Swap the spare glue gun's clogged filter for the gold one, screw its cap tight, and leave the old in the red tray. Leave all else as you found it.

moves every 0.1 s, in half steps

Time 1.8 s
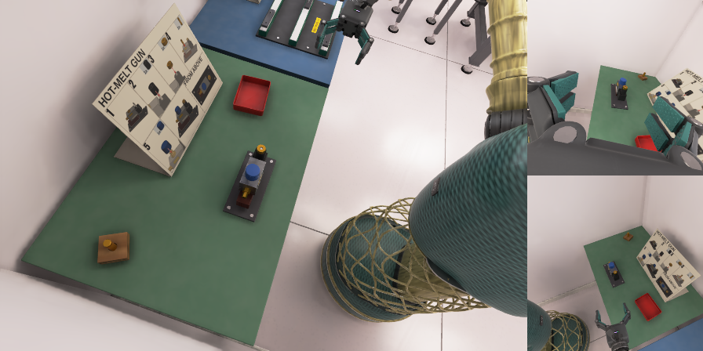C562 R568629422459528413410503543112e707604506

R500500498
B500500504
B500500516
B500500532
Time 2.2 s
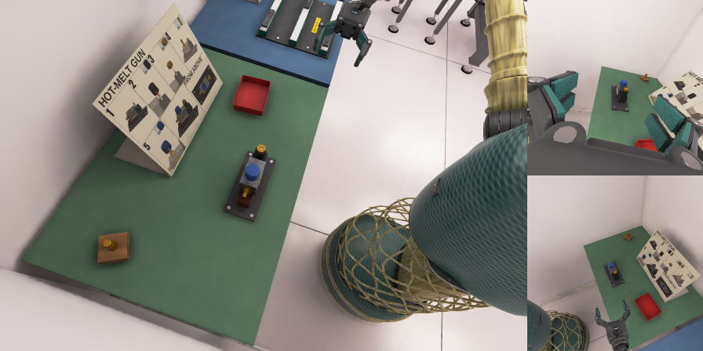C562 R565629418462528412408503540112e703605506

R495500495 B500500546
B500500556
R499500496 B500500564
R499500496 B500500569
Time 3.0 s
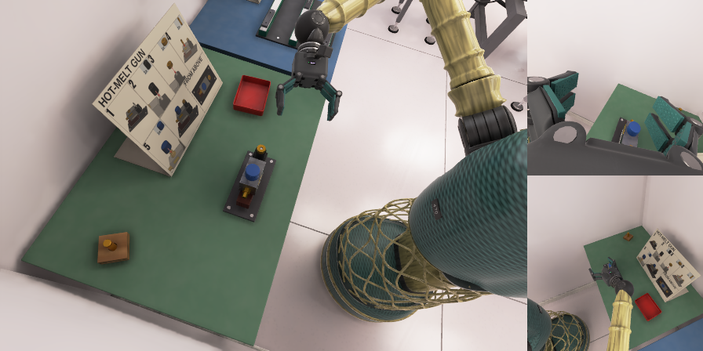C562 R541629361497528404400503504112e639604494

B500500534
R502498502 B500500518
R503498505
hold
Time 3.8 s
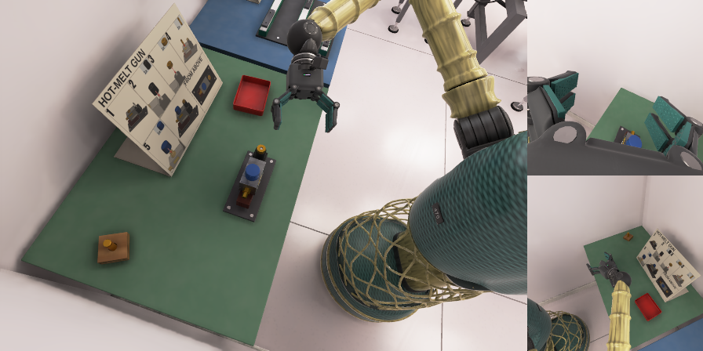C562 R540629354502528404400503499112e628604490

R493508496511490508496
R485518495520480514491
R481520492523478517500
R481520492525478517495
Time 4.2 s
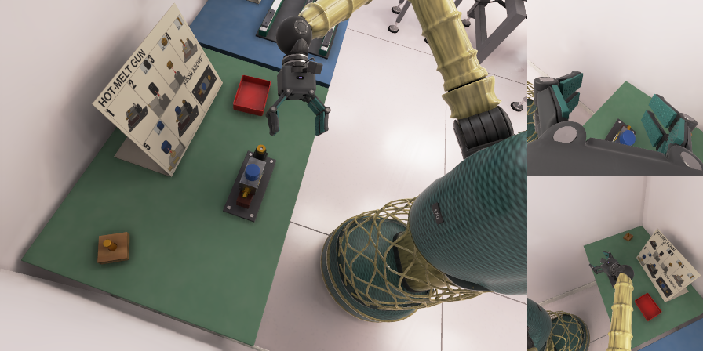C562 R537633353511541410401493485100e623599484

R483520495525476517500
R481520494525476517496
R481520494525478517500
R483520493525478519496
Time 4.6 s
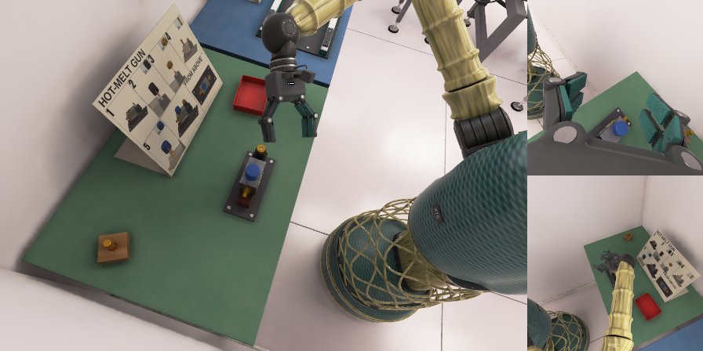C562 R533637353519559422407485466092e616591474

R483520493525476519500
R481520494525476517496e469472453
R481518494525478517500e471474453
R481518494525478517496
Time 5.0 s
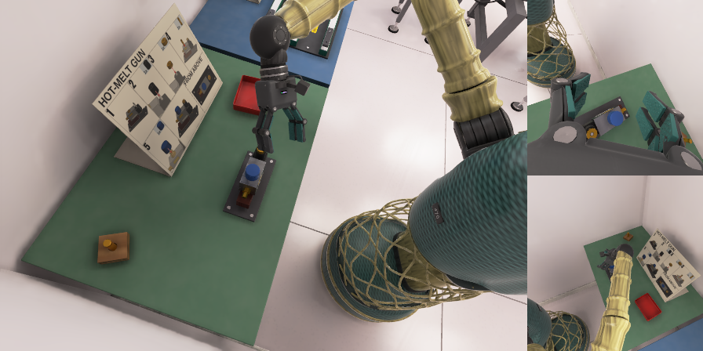C562 R528642351523575438418481447083e609585464

R483520495525478517500
R481520494525478519496
R480520496525478519500
R480520496525478519497
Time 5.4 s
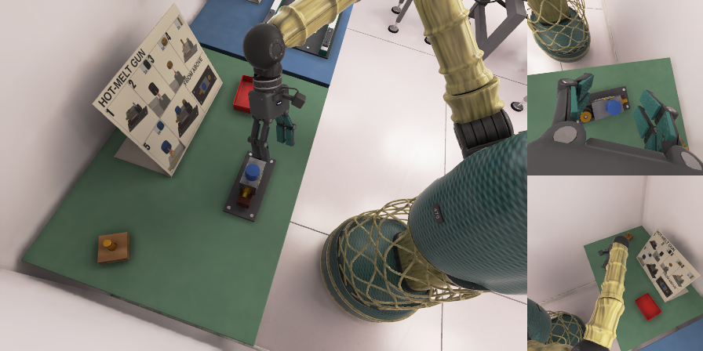C562 R525646351521586454430481432077e604578453

R480520496525478517500
R480520496525476517500e482480456
R481520494525476519500
R480522496523478519495
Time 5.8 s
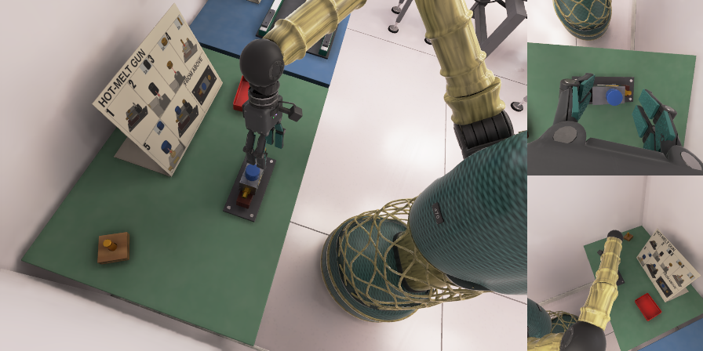C562 R519651350514596477448487416071e601573443

R482522496525478517500
R481520494525478517500
R481520494525478519500
R482520496521480516500
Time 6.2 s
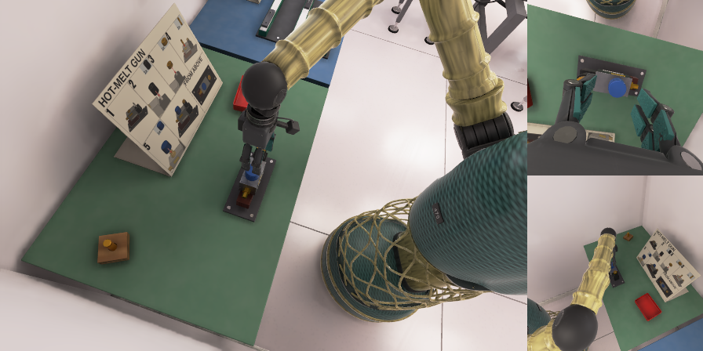C562 R515656349503600496464498407069e599568432

R490510498512488511500
R496504499505496505500
R500500500
hold
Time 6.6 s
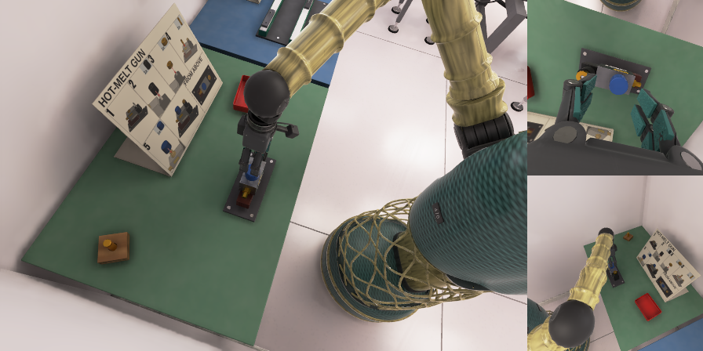C562 R514657349500600500468500405069e598567429

hold
hold
R501514496500508500500e494506499
R502528492500518500497e491506494
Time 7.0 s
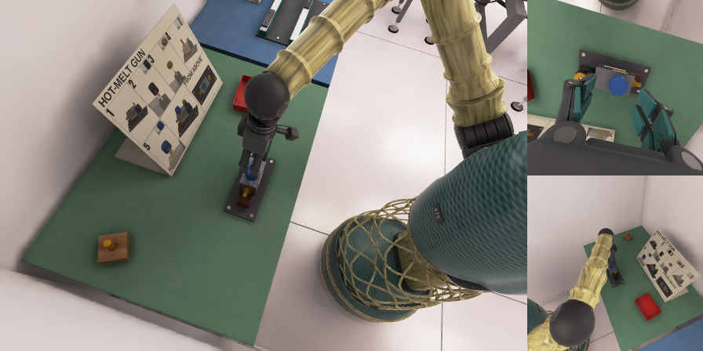C562 R514659348500600500463500407069e598567429

R500538492500526500500
R501538494500528500494
R503536496500528500500
R500536498500528500495
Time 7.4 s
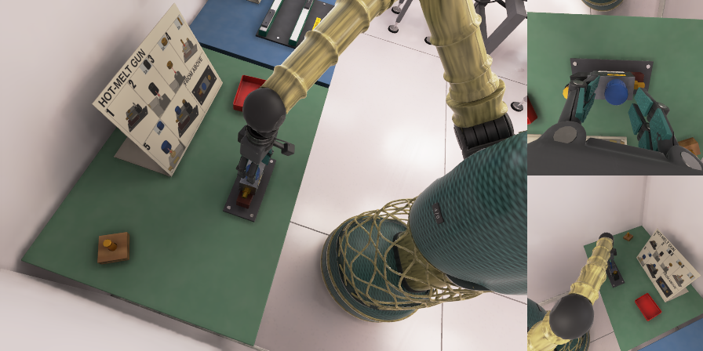C562 R514668347500600500444500417058e596567425

R498534498500524500500
R500528498500520500500e493504493
R500514498500512500500
hold
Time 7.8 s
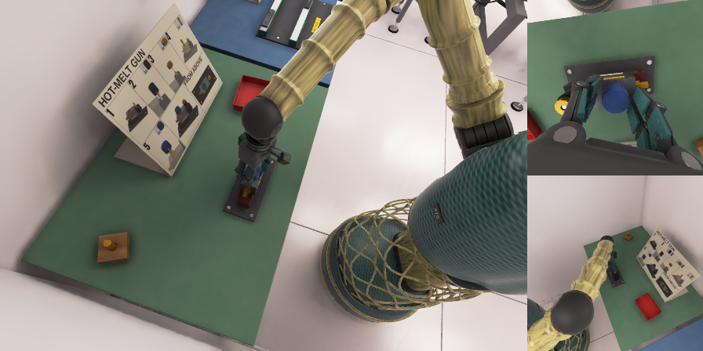C562 R514673347500600500435501424056e595567423

R500500498
R500500498500500500460
R500500500500500500460
R500498500500500500460
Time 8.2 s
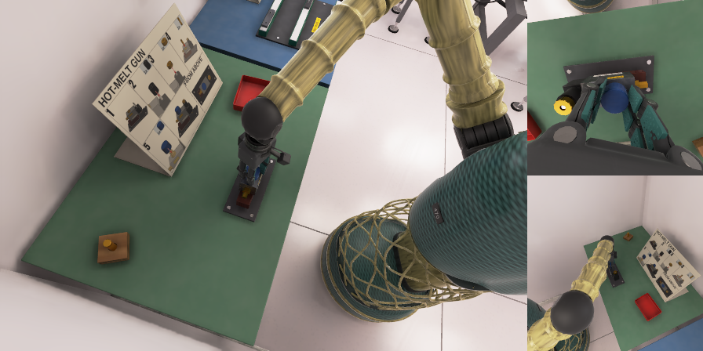C562 R514673347500600500435500424038e595567423

R502500500500500500462
hold
hold
R502500500500456500500
R502500500500412500500e485538542
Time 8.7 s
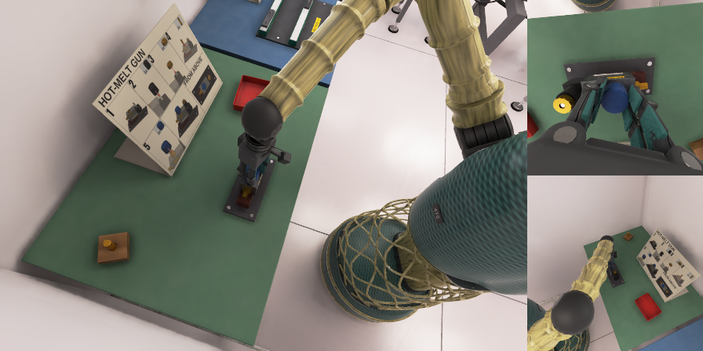C562 R514673347500600500444500417037e594568424

R502498500500394500500
R502498500500392500500e481548543
R502498498500394500500
R502498500500396500500e483544535
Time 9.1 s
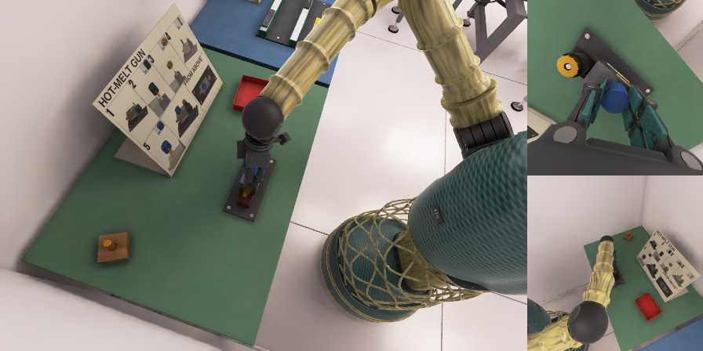C562 R514673347500600500521500402037e590578433

R502498500500398500500
R502498500500398500500e484542527
R502498498500396500500
R502498500500396500500e485540522
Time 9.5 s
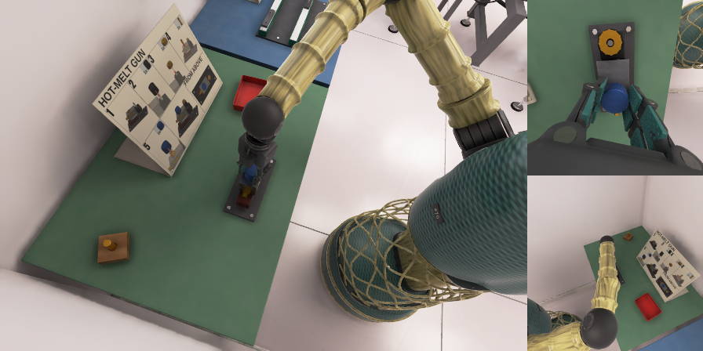C562 R514672347500600500585500447037e587587439

R502498500500396500500
R502498498500396500500e487536516
R502498498500396500500
R502498498500396500500e489534514
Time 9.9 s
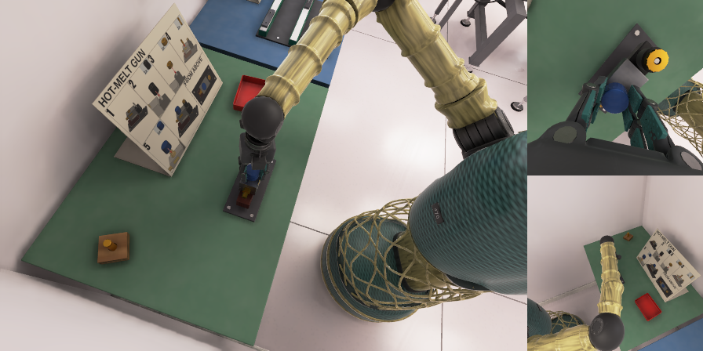C562 R514672347500600500597500523037e585595443

R502498498500396500500
R502498498500396500500e489534512
R502498498500398500500
R502498498500398500500e490532510
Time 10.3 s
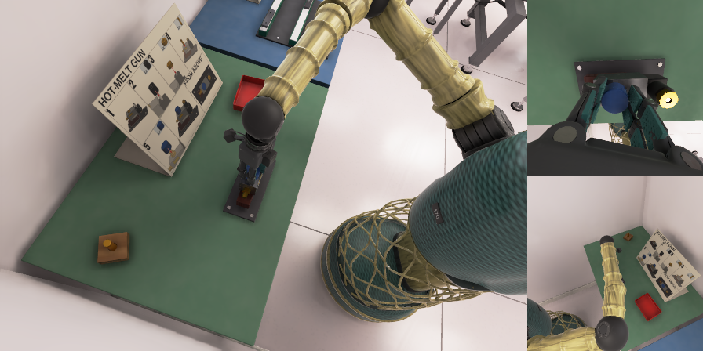C562 R514672347500600500552500586037e582601446

R502498498500396498500
R504498499500396498500e492528509
R504498499500396500500
R504498499500404500500e493526507
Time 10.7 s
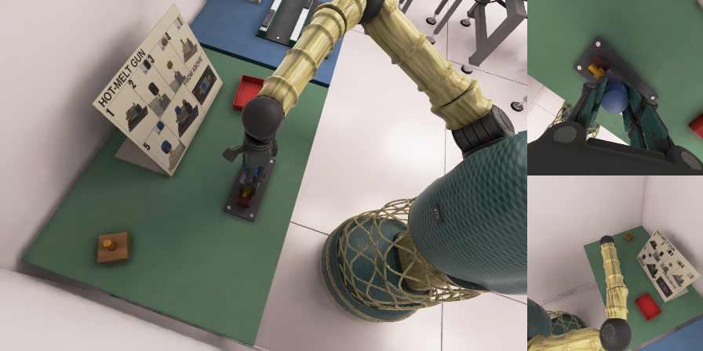C562 R514672347500600500475500597037e581607447

R504498499502442500500
R504498501502480498500
hold
hold
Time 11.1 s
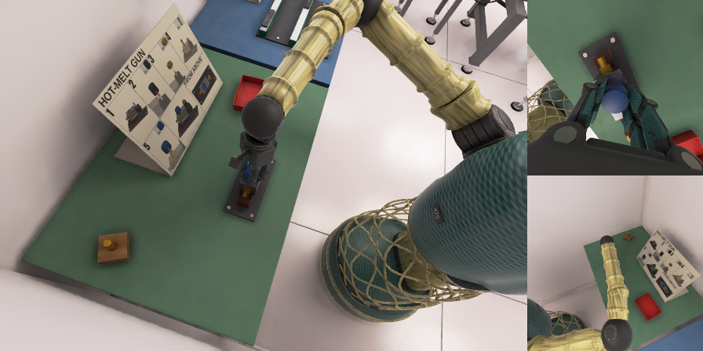C562 R514672347500600500450500587037e580610448

R504498501500502500515
hold
hold
R500500498502500498500
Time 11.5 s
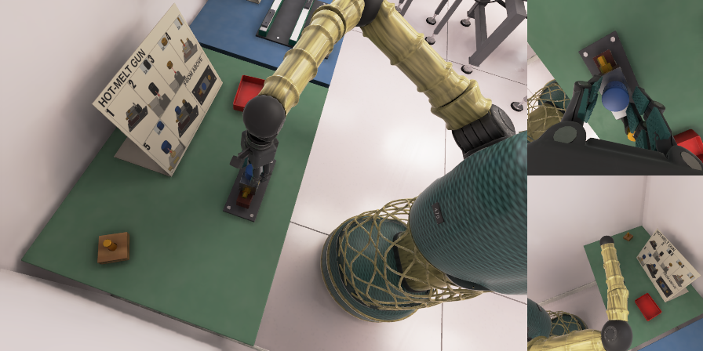C562 R514672347499600500451500587052e580610448

R498502498502506498500
R500500498500544500500
R500498500500582500500e507482497
R500498500500598500500
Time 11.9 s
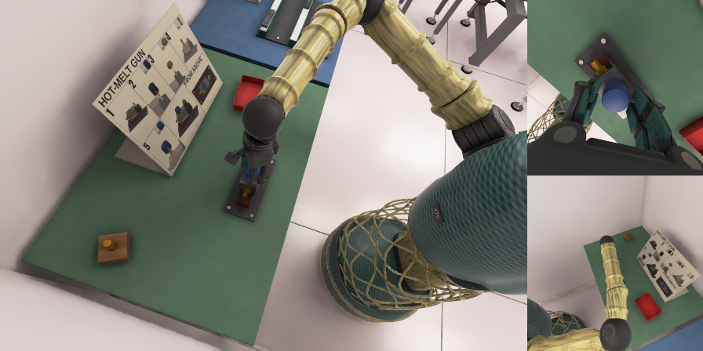C562 R514672347500600500481500598052e581607447

R500500498500602500500e507476493
R500498498500602500500
R500500500500600500500e507476493
R500498500500600500500
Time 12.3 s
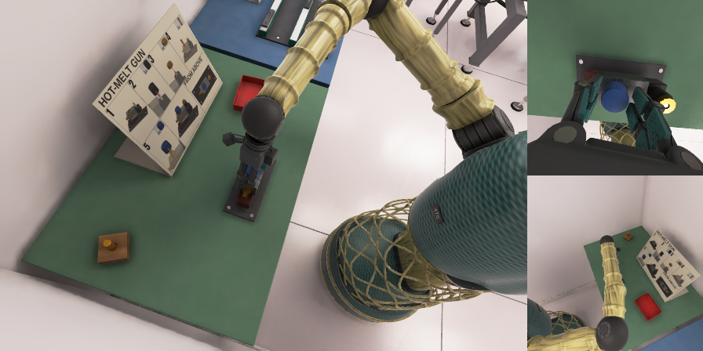C562 R514672347500600500555500583052e582601445

R500500500500602500500e508472489
R500498498500602500500
R500500498500602500500e509472487
R500498498502600500500
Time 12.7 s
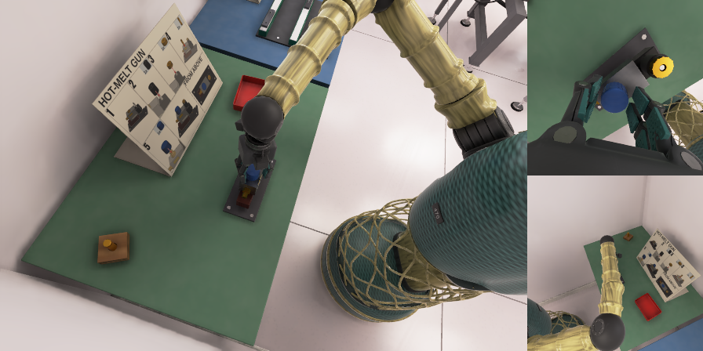C562 R514672347500600500598500520052e584595443

R500500500500600500500e511468486
R500498500500602502500e511470488
R502500500500602500500
R500498498500600500500e513464478
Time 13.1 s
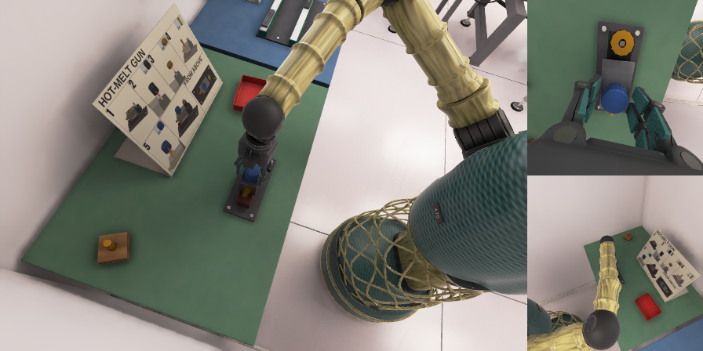C562 R514672347500600500584500445052e587587439

R500498498500600500500
R500500500500602500500e515462476
R500498500500602500500
R500500500500602500500e514460470
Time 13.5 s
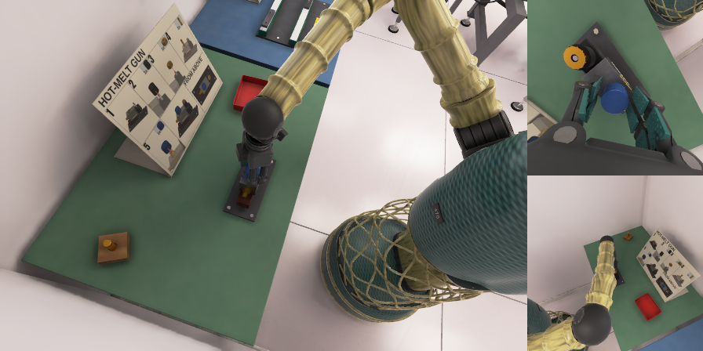C562 R514673347500600500530500405052e590578433

R500498498500600500500
R500498500500600500500e517460465
R500498500500602500500
R500500500500602500500e519458457
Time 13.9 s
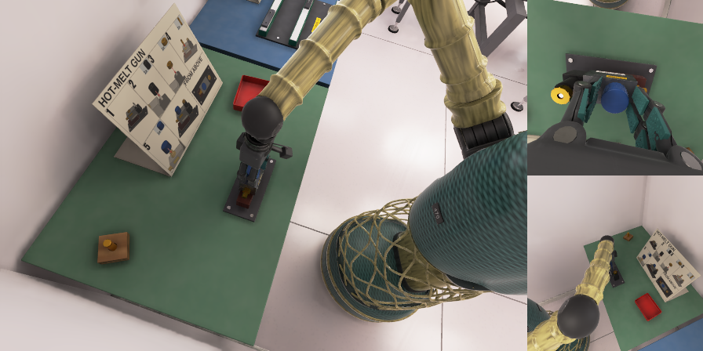C562 R514672347500600500454500411052e594569425

R500498498500600500500
R500500498500600500500e520460449
R500498498500594500500
R500498500500558500500e512478470
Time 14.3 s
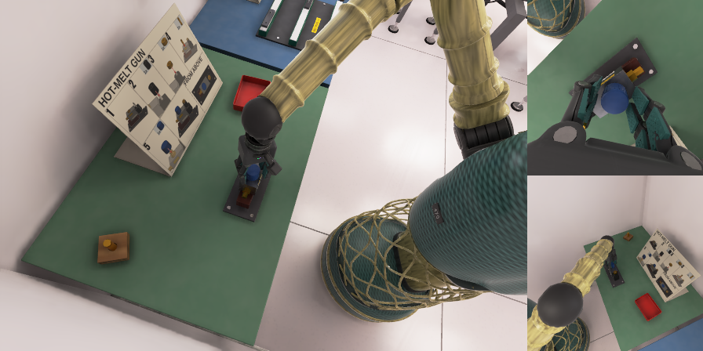C562 R514672347500600500403500476052e598560414

hold
hold
R500500500500500500460
R500498498502500500460
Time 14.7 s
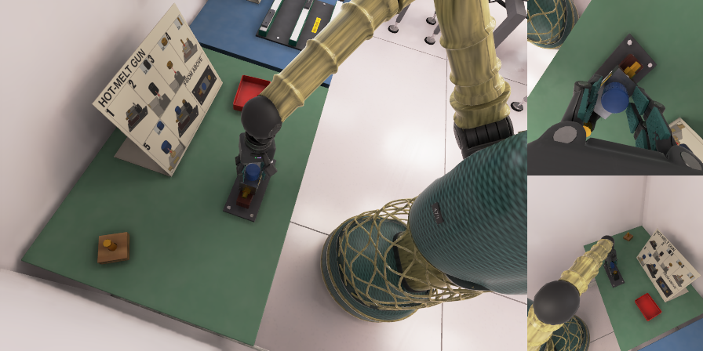C562 R514672347500600500401500485049e599560413

R500498498502500500460
R500500500500500500490
R500500500500492500490
R500500500500456500490
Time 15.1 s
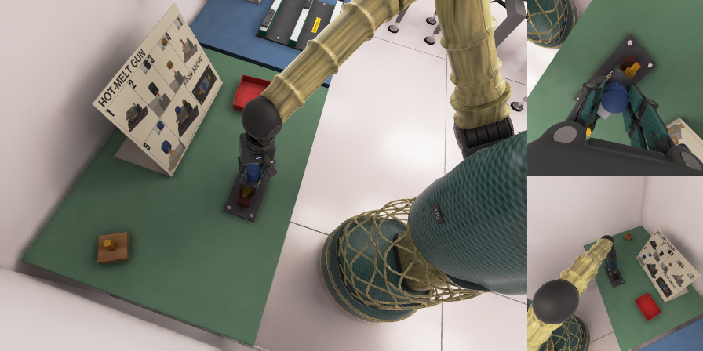C562 R514672347500600500402500482038e599560413

R500500500500420500500e484534552
R500500500498404500500
R500500500498400500500e479546555
R500500498500400500500
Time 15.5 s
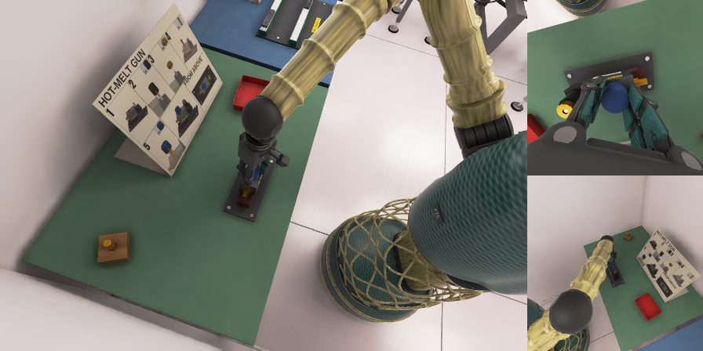C562 R514672347500600500434500425038e595568423

R500500500500402500500e481544545
R500500500500402500500
R500500500500400500500e482546539
R500500498500400500500
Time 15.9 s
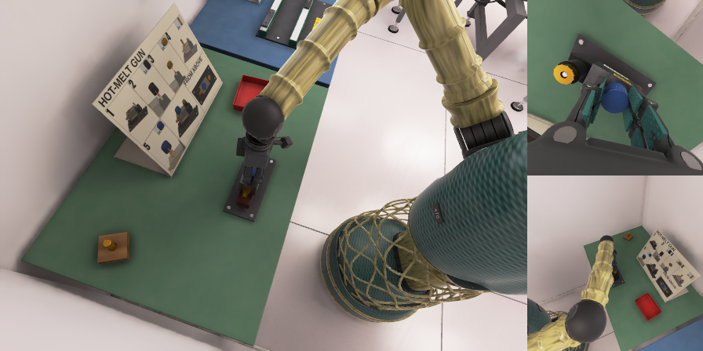C562 R514672347500600500504500400038e591577432

R500498500500402500500e484542529
R500500500500402500500
R500500498500400500500e485540524
R500500498500400500500
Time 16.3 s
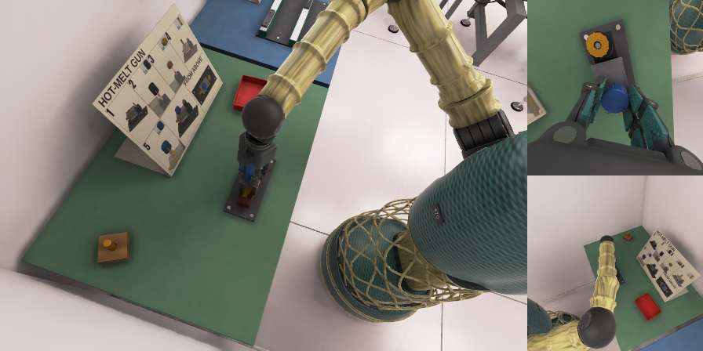C562 R514672347500600500565500424038e588586438

R500500498500402500500e486536520
R500500498500402500500
R500500498500400500500e487536516
R500500498500400500500
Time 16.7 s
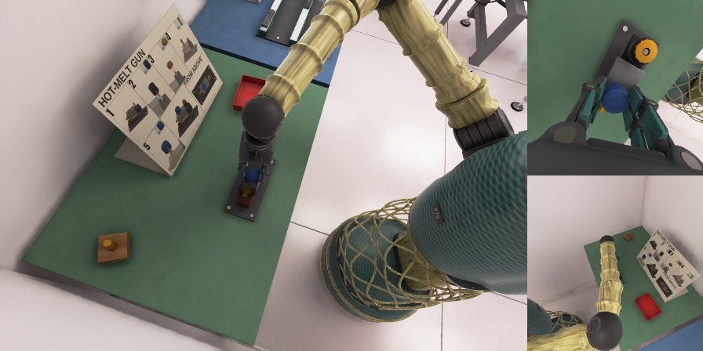C562 R514672347500600500600500500038e585593442

R500498498500402500500e489534514
R500498498500402500500
R500500498500400500500e492530511
R502500498500400500500
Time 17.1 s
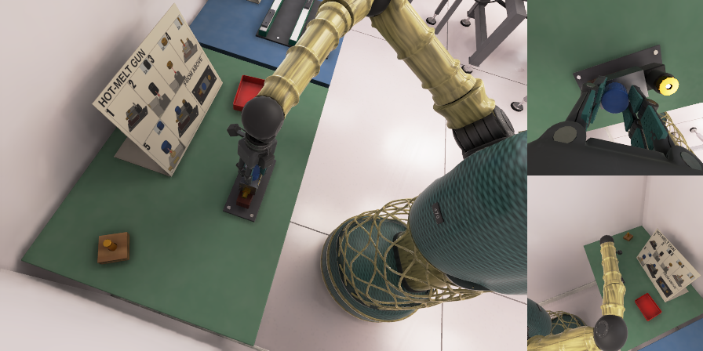C562 R514672347500600501572500569038e583600445

R502500498500402500500e492530511
R502500498500402498500
R502498498500400498500e491528506
R502498498500400500500
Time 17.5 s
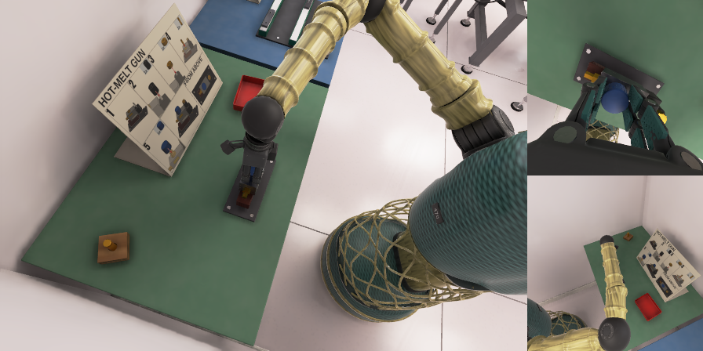C562 R514672347500600500505500600038e581606447

R502498500500408500500e493524507
R502500498500444500500
R502500500
hold
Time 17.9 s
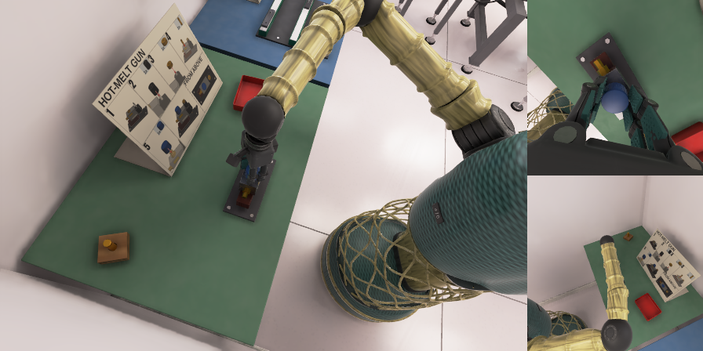C562 R514672347500600500462500592038e580609448

R502500500502500498500
hold
R502500500500500500500
hold
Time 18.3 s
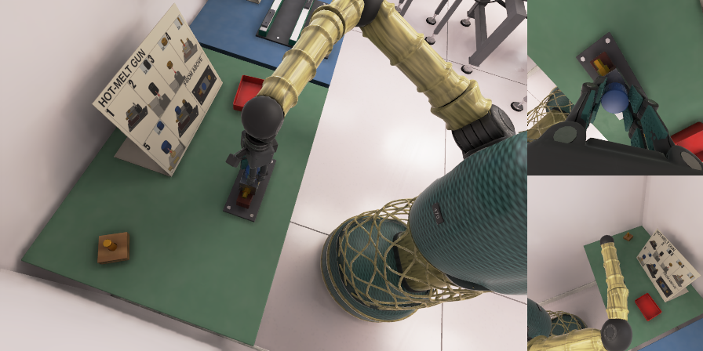C562 R514672347500600500461500592038e580609448

hold
R502500498500500500514
hold
hold
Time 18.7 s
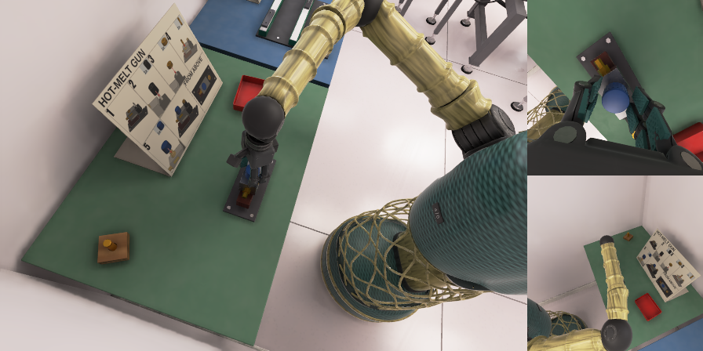C562 R514672347500600500461500592053e580609448

R500498500
R500498500500508500500
R500500500500544500500
R500500498500580500500e504482493
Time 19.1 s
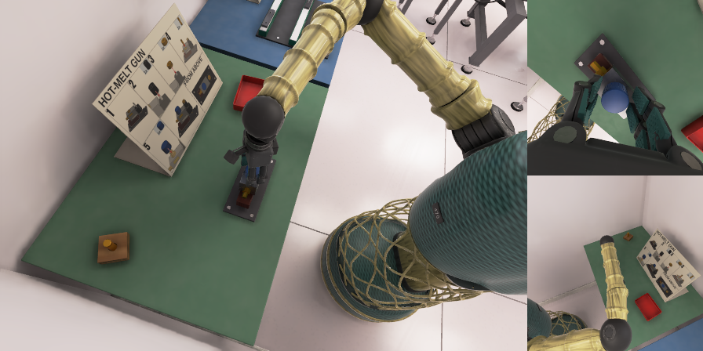C562 R514672347500600500483500599053e581608447

R500498498500596498500
R500500500500600500500e506476491
R500500500500600500500
R502500498500598500500e508474491
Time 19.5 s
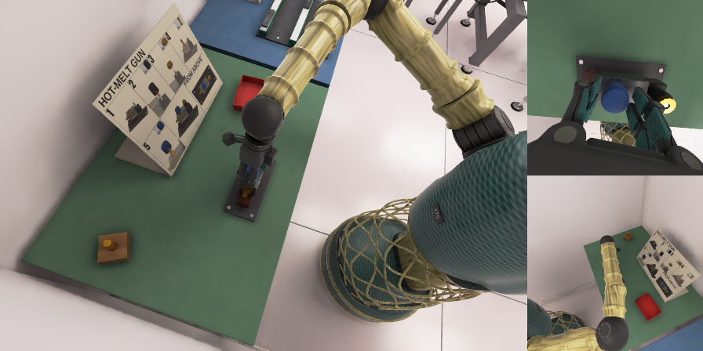C562 R514672347500600500556500583053e582602446

R500498498500598500500e508476491
R500500500500598500500
R500498500500598500500e508472489
R502498500500600500500
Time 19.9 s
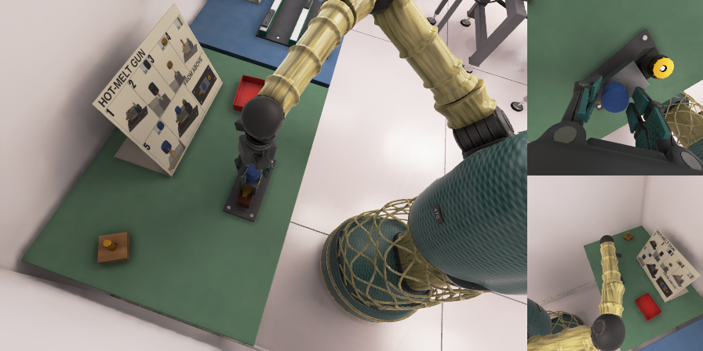C562 R514672347500600500598500522053e584596443

R500500500500600500500e509470485
R500498498500598500500
R500498498500598500500e509468484
R500498500500598500500
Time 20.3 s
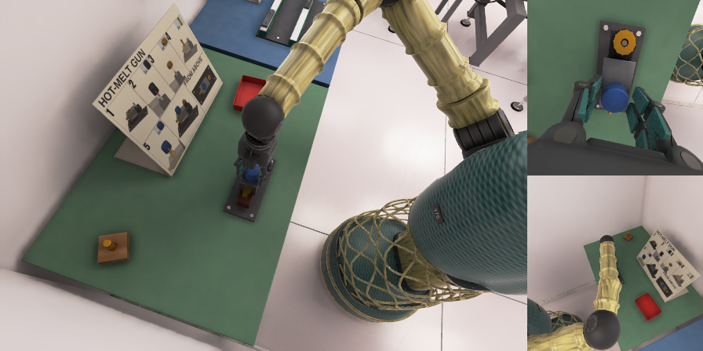C562 R514672347500600500586500448053e586589440

R500500500500598500500e512466480
R500500498500600500500
R500498500500600500500e513464476
R500498500500598500500
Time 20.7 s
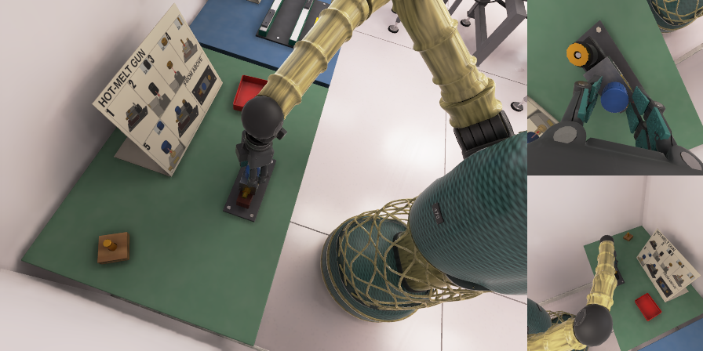C562 R514672347500600500526500403053e589581435

R502500500500598500500e514464472
R500498498500598500500
R500498498500598500500e517460465
R500498500500598500500
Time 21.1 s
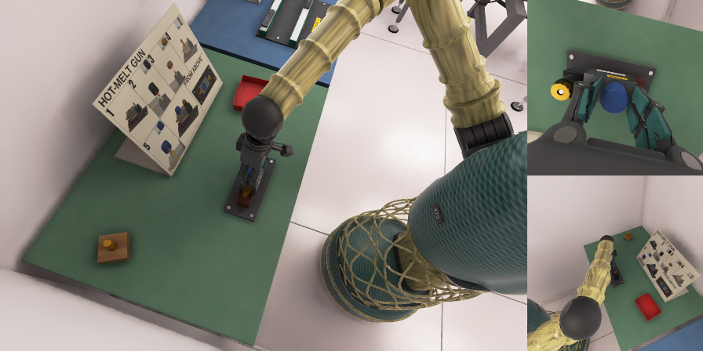C562 R514672347500600500452500412053e593572428

R500500500500598500500e518458459
R500498500500600500500e517460456
R500500500500600500500
R500500500500592500500e520462451
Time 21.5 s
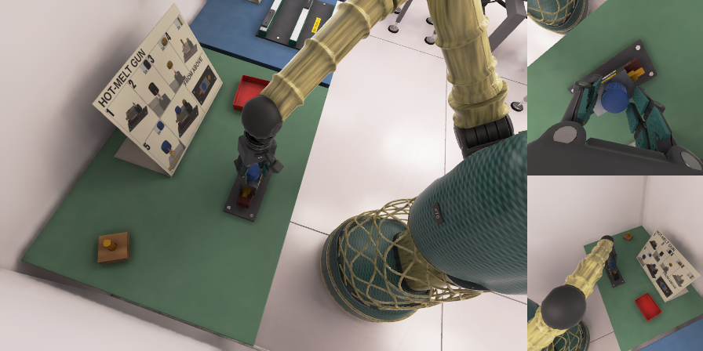C562 R514672347500600500405500469053e597563418

R502498498500556500500
hold
hold
R500500500500500500460
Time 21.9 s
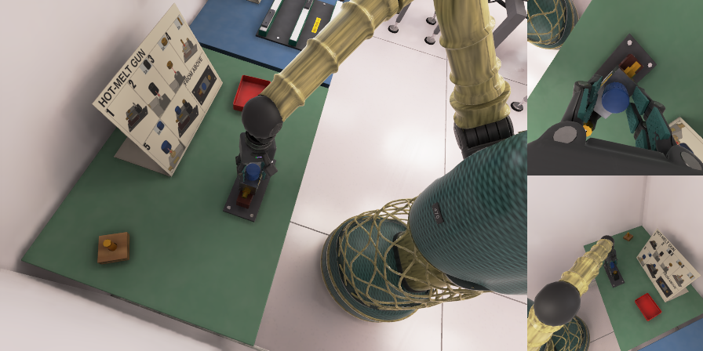C562 R514672347500600500401500485053e599560414

R500500498502500500460
R500498498502498500460
R500498498500498500462
R500498498500492500500
